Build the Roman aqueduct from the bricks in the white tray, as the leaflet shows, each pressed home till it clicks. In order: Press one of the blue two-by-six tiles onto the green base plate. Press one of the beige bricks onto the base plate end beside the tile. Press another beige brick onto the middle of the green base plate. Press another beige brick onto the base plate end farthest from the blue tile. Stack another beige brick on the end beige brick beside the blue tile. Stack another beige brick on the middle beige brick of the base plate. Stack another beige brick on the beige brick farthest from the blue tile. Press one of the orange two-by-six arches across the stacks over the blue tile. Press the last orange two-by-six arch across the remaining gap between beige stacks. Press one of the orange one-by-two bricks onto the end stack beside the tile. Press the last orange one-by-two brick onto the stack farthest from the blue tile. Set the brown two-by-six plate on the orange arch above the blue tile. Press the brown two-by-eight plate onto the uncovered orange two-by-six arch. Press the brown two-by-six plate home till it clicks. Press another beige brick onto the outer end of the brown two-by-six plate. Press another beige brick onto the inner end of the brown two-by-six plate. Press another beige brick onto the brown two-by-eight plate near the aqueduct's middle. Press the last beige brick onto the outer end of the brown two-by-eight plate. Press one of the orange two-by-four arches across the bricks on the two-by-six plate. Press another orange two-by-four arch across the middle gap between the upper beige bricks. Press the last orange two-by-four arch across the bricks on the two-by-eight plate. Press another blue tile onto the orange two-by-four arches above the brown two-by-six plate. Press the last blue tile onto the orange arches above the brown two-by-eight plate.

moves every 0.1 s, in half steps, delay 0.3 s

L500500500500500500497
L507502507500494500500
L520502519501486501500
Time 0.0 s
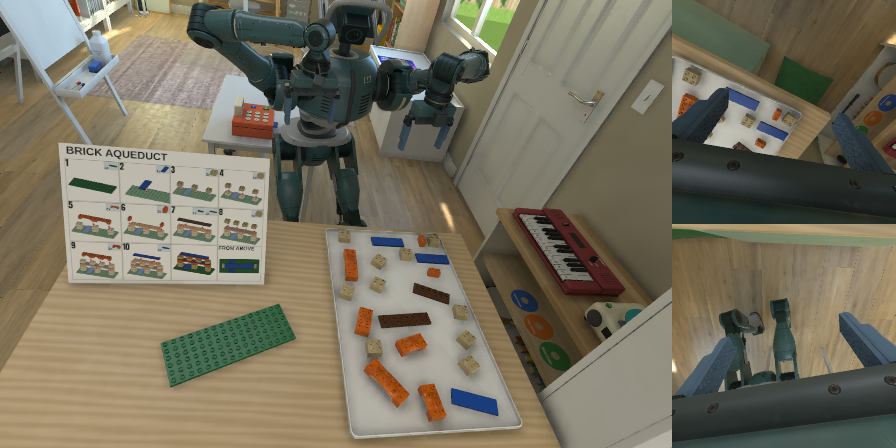C541 R500616481500600500406500466110e430575504 L578622478500600500594500533110e620580540

L542508540503474503500
L563514559506462503500
L577522573507452504500
L583526578507446504500e570516586
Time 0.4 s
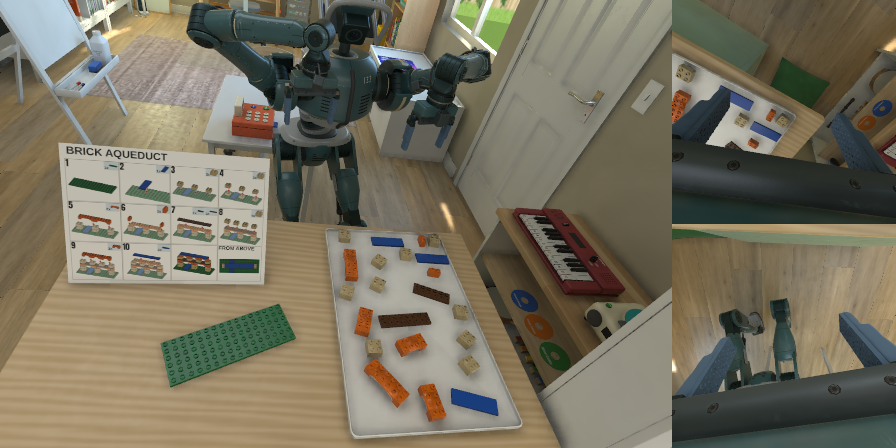C541 R500616481501600500406501466110e430575504 L583622483499600501590500543107e624580544

L586528581506442505500e566522596
L586530584507442507500e562532600
L587532582506442508500e557544603
L587534582504442507500e550552605
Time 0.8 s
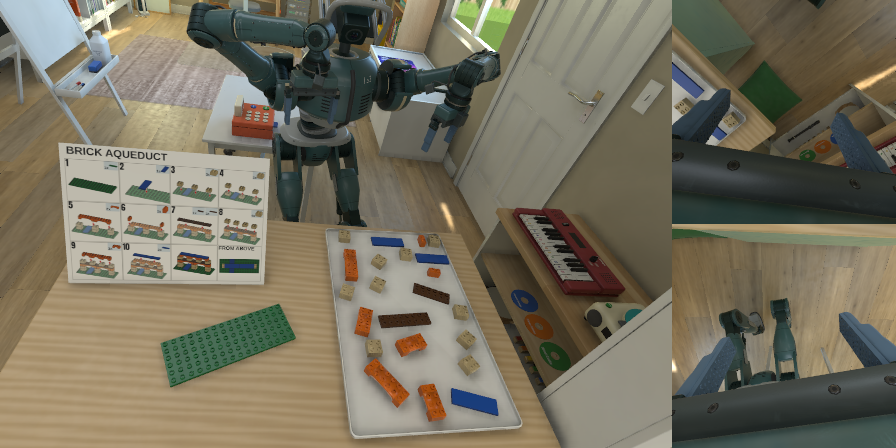C541 R500616481501600500406501466110e430575504 L601628499495600504567500575107e640584562

L586536581504442507500e540560604
L586536578504442507500e530566602
L586536578503444508500
L587538580503444508500
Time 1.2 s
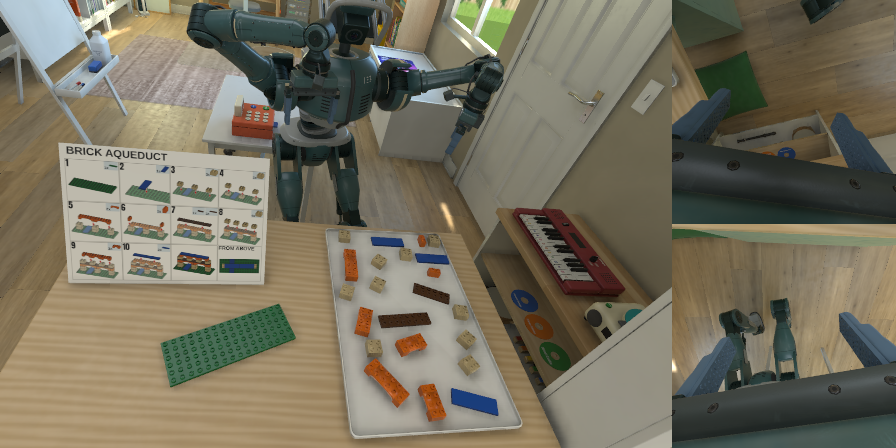C541 R500616481501600500406501466110e430575504 L617634515488599504534501594107e649592579

L586540578502442507500
L587542577499442507500
L587542577499442507500
L588542575499442507500
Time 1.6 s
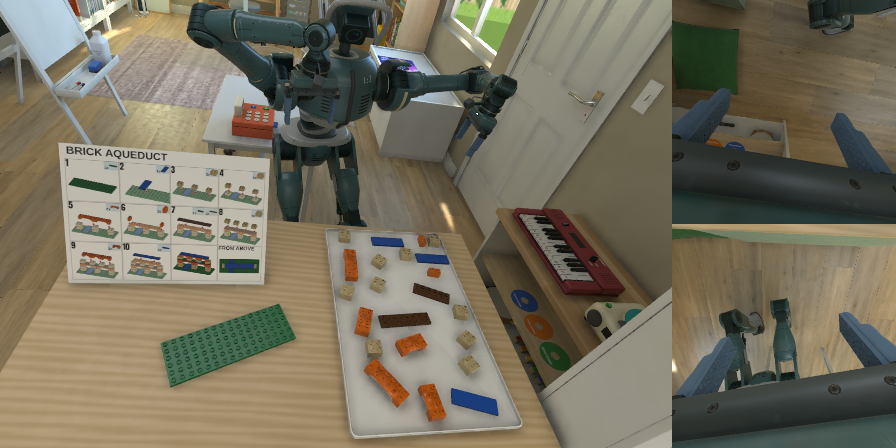C541 R500616481501600500406501466110e430575504 L638643533480598497485500599107e653614606

L588544572497442506500
L587546574497444506500e462548566
L590548577496442504500e460516569
L591548575496442504500e461498565
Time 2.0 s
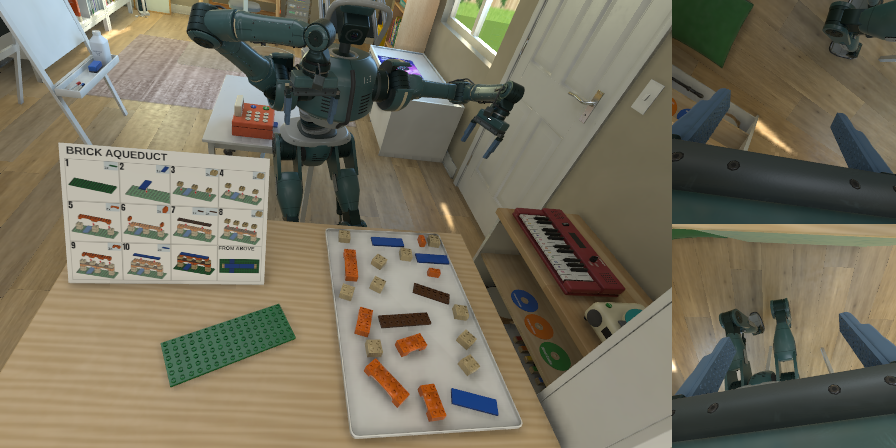C541 R500616481501600500406501466110e430575504 L657653549478596485445500583107e648632622

L587544571494444503500
L581542566494448500500
L565538553496458499500
L545530537497472500500
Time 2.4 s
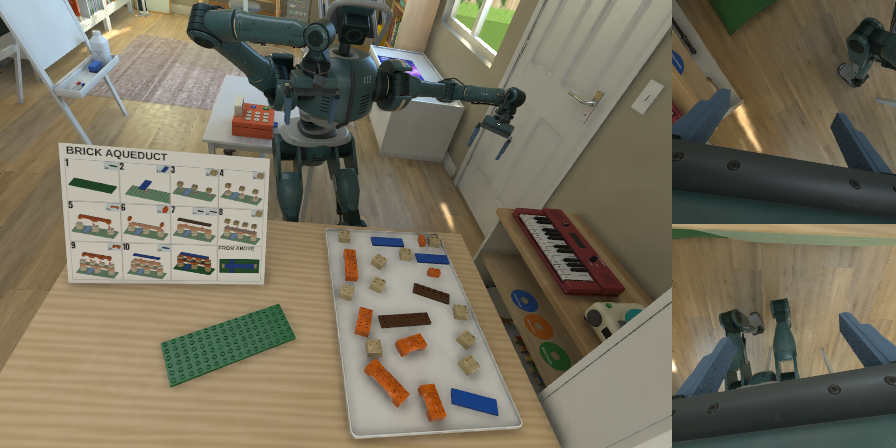C541 R500616481501600500406500466110e430575504 L675663565482595473415499553107e640634635

L526516519499484501500
L510506507
hold
hold
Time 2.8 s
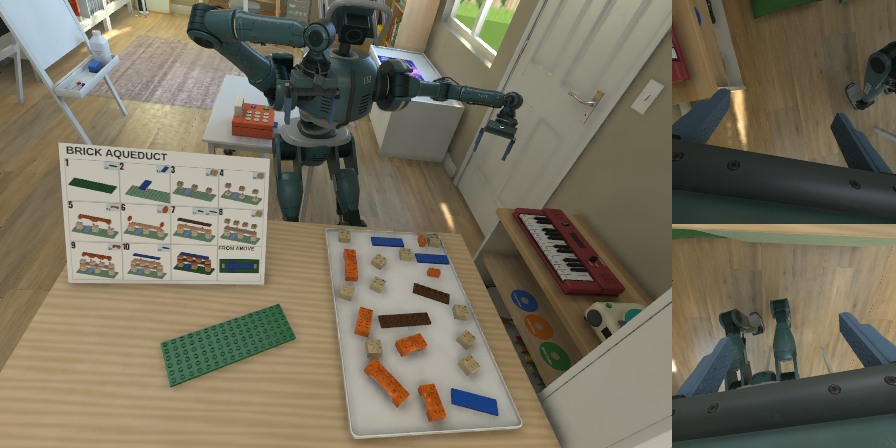C541 R500616481501600500406500466110e430575504 L686669574489594467405500532107e636636639

hold
B501500498
B503500492
B505500484
B508500476
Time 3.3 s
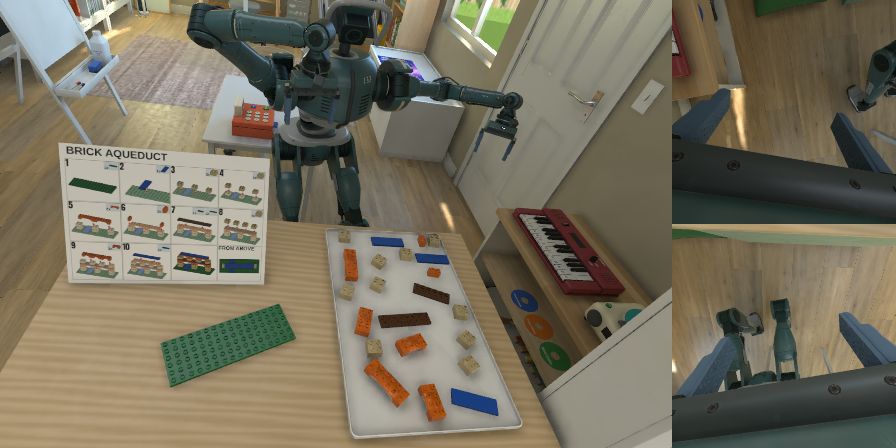C541 R500616481500600500406500466110e430575504 L686669574489594467405500531107e636636639

B511499468
B513499460
B515499453
B518499447
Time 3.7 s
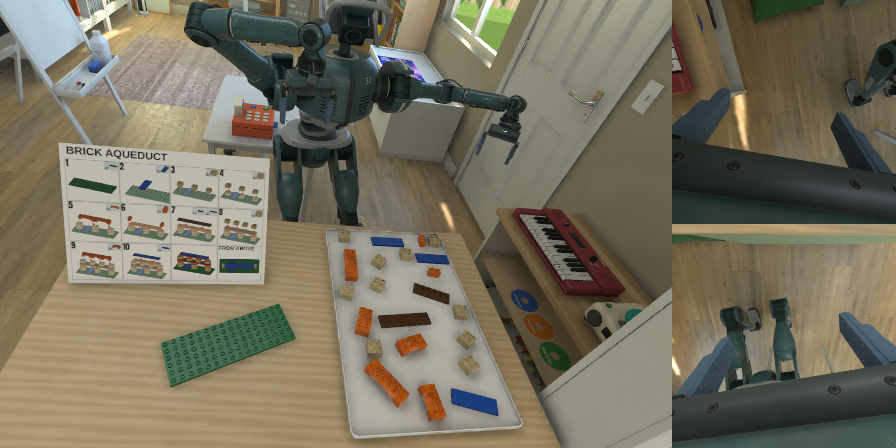C541 R496616480500600500404500470110e428575506 L686669565487594468407500536107e639636632

B520499441
B522499436
B523498431
B524498426
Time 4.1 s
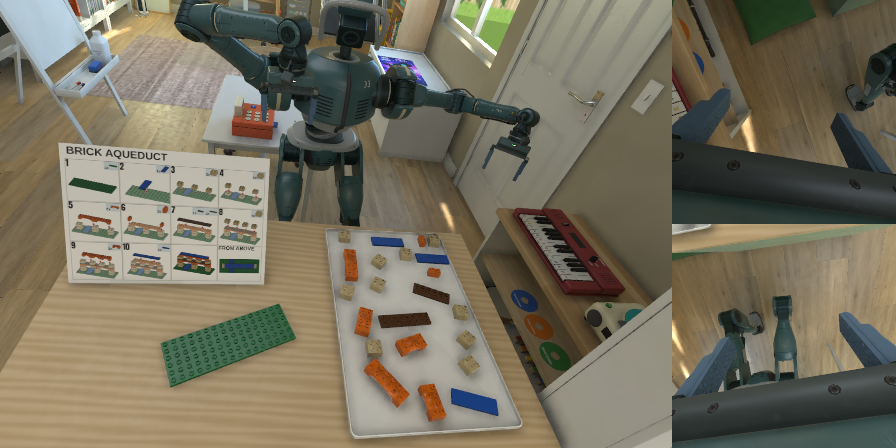C541 R484616478500600500401500484110e420575513 L684669536483594470412500548107e647636609

B526498423
B527498420
B527497418
B527497417
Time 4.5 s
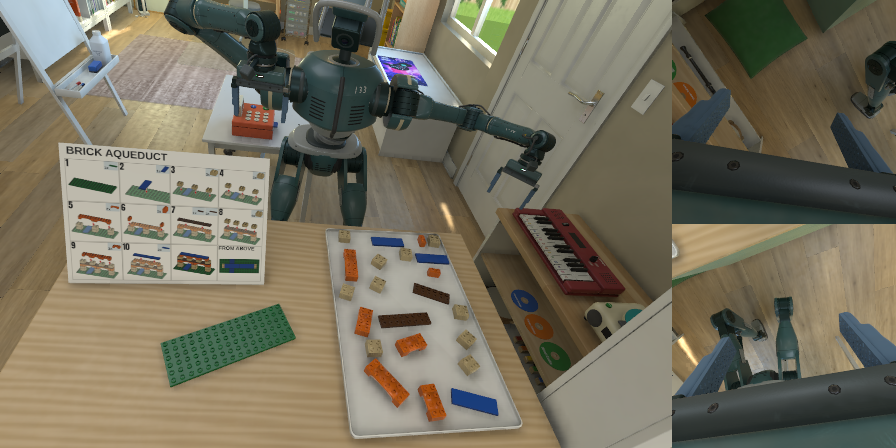C541 R466616478500600500400500504110e410575526 L673669494477594474424499565107e652636573

B528498416
B528498416
B528498418
B527497420
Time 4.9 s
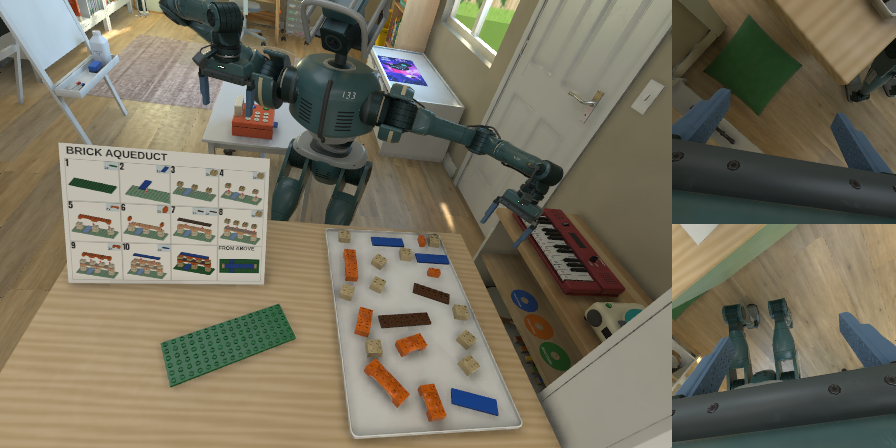C541 R444616483500600500404501529110e402575543 L649669447472594481442499582107e648636529

B526498422
B524498426
B523498430
B522498435
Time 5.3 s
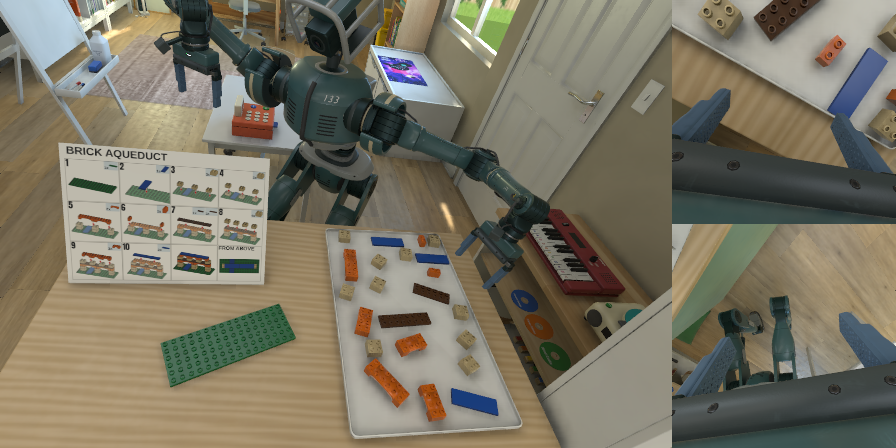C541 R422616494500600499416501554110e398575566 L609669404467594489467499594107e628636478

B520499441
B518499447
B515499453
B513499459
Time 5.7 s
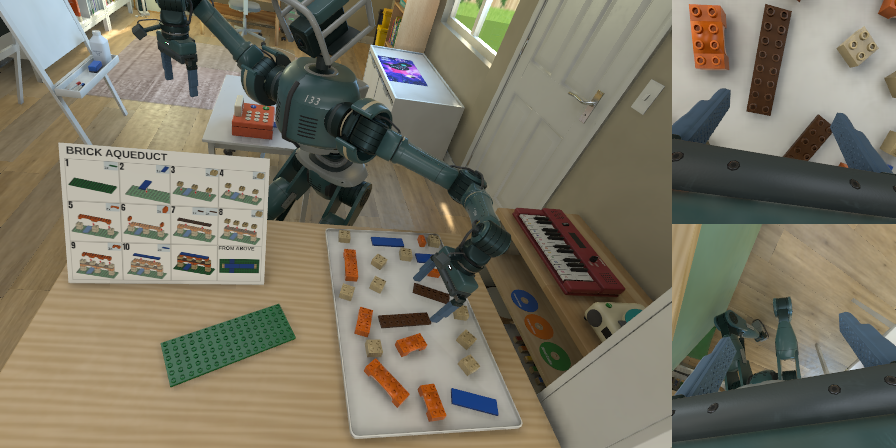C541 R408616506500600499429501570110e399575581 L572669380466594496487499599107e607636450

B511500467
B509500475
B506500483
B503500491
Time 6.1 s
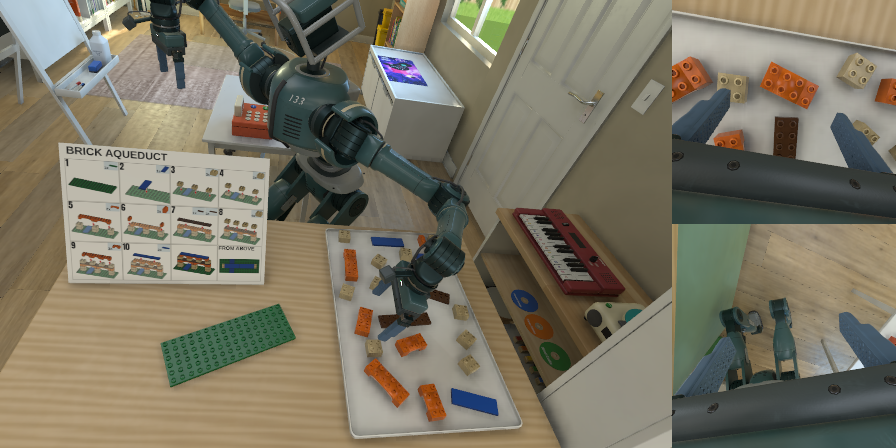C541 R400616516500600499439501579110e401575590 L546669368466594501501500600107e592636434

hold
hold
hold
hold
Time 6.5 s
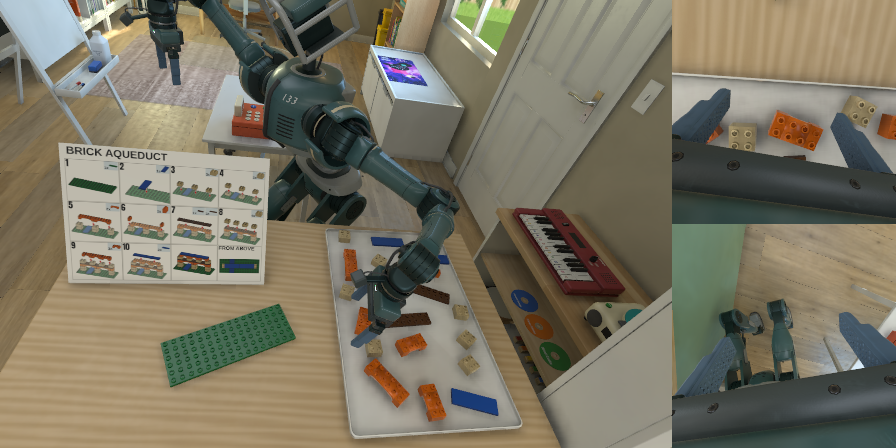C541 R398616519500600499442501582110e402575593 L537669365466594502505500600107e587636430

L514494491500490500500
L532488481500478500500
L558486467500462500500
L579486454500448500500e504502507
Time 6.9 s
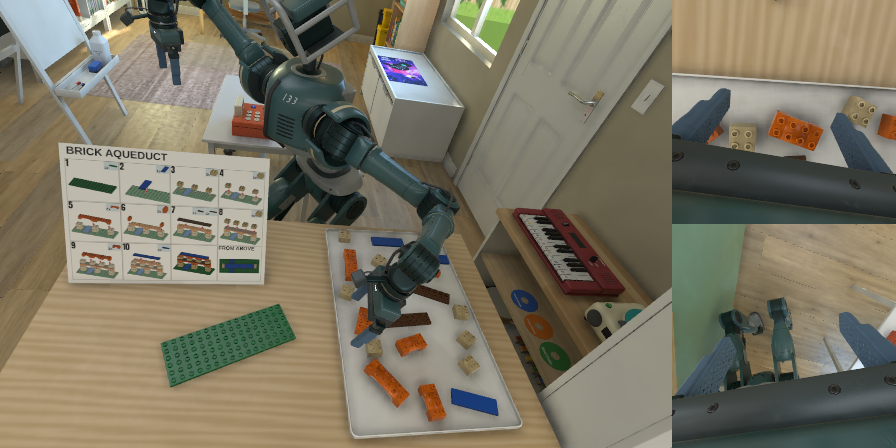C541 R398616519500600499442500582110e402575593 L538669365466594502504500600107e587636430

L597488443500436500500e501500501
L607492439500430500500e500496497
L611498437501428499500e495490490
L613504436500428497500e492486485
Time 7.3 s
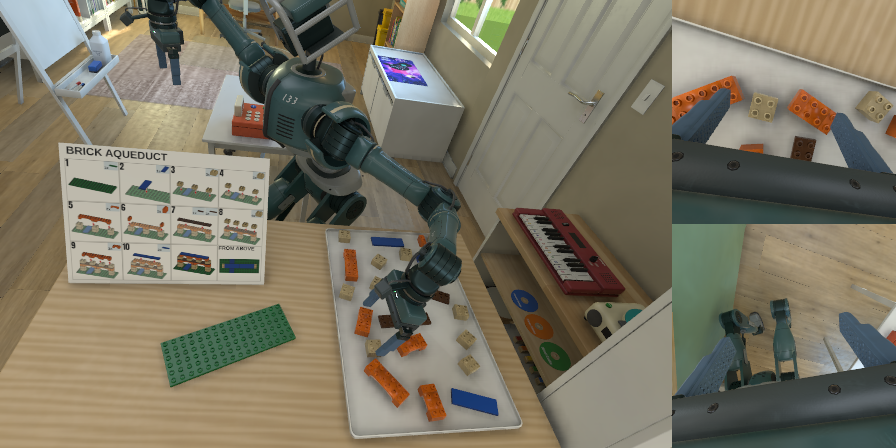C541 R398616519500600500442500582110e402575593 L552666357466594491473499596107e588635432

L613510436499428499500e487488476
L613516439499428499500
L606520443500432497500
L595524449500440497500
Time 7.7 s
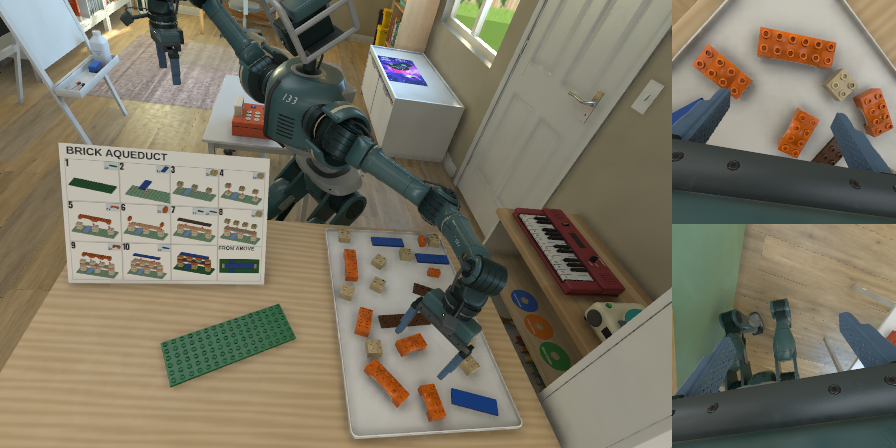C541 R398616519500600499442500582110e402575593 L576666343476594476427499569107e586633428

L568522463498454496500
L543516475497470497500
L521508487499486499500
L507502496
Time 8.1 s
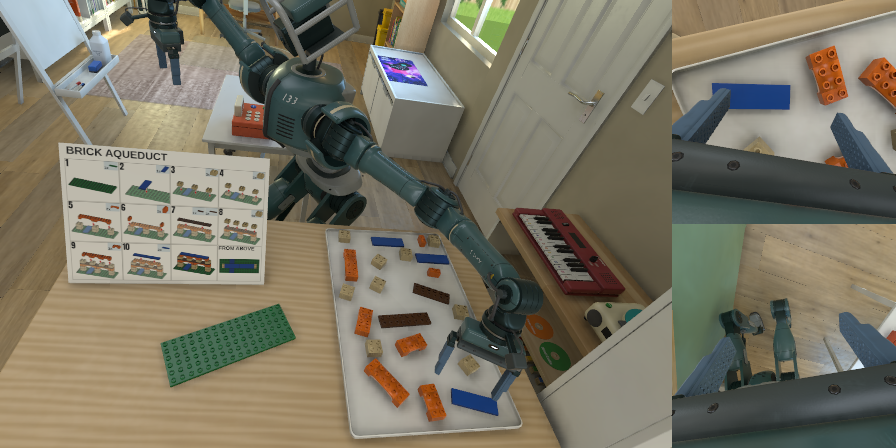C541 R398616519500600499442500582110e402575593 L597671332489594468404498528107e580628420

hold
hold
L500526497499498499500
L501550496
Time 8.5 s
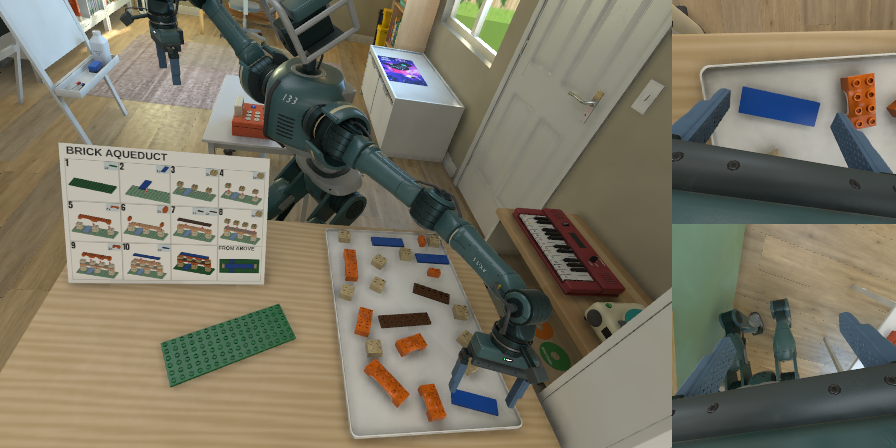C541 R398616519500600499442500582110e402575593 L601672329492594467402499519107e578627418

L501542496500500500500
L500520497
L500506500
L501504501500500500460
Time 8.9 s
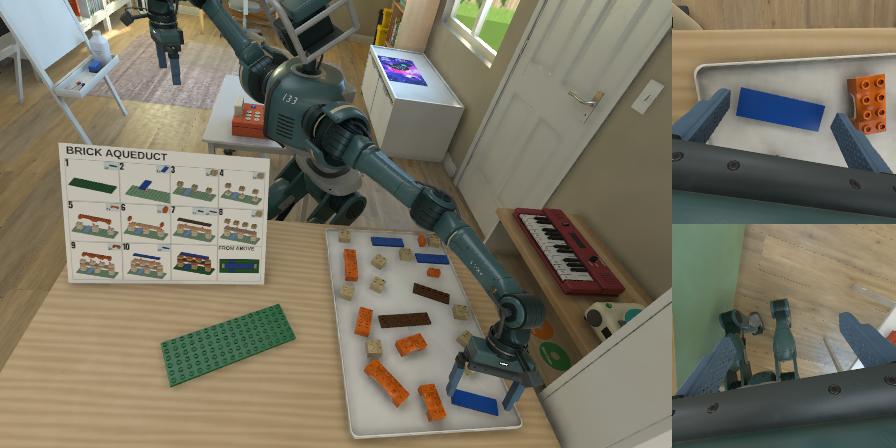C541 R398616519500600499442500582110e402575593 L601678329494594466402500518107e578628418

L501504501500500500460
L500502500500500500460
L500502500500500500460
L500498500500500500490
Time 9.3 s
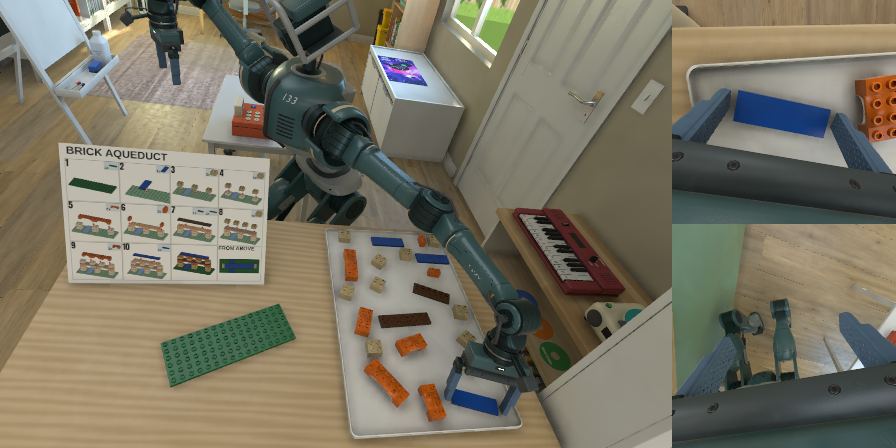C541 R398616519500600499442500582110e402575593 L601680329494594466402500519103e578629417

L500474500500500500490
L500450500500500500490
L500460500
L500486500
